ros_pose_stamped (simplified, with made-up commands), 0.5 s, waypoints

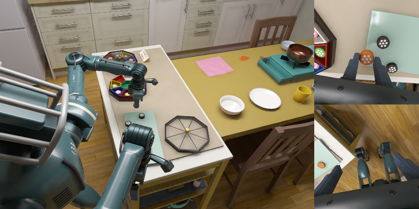R 352 21 254, 0 0 -100, 0 -100 0, 110. L 218 511 91, -8 5 -100, 28 -96 -7, 30. Base. Camera 438 -336 937, -10 71 -70, 98 18 5
right_pose: {position: {x: 0.3518, y: 0.0213, z: 0.2541}, orientation: {x: -1.000, y: 0.000, z: 0.000, w: 0.001}}
right_gripper: {position: 0.1100}
left_pose: {position: {x: 0.2175, y: 0.5115, z: 0.0910}, orientation: {x: -0.989, y: -0.142, z: 0.037, w: 0.031}}
left_gripper: {position: 0.0301}
base: {forward: 0.0000, left: 0.0000, turn_left: 0.000}

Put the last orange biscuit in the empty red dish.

right_pose: {position: {x: 0.3518, y: 0.0212, z: 0.2538}, orientation: {x: -1.000, y: 0.000, z: 0.000, w: 0.000}}
left_pose: {position: {x: 0.0992, y: 0.6778, z: 0.0816}, orientation: {x: -0.910, y: -0.405, z: 0.050, w: 0.077}}
left_gripper: {position: 0.0295}
base: {forward: -0.0002, left: 0.0002, turn_left: 0.000}
